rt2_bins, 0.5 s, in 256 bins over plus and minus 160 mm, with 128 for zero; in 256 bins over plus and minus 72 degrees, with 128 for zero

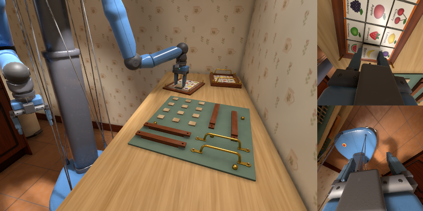R 159 -210 836, 0 0 -100, 0 -100 0, 94. L 174 609 844, 0 0 -100, 96 29 0, 47. Base. Camera 945 -206 1233, -69 57 -44, 63 77 0

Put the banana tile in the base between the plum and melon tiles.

0 128 128 128 128 128 128 0 128 128 120 128 128 128 86 128 128 128
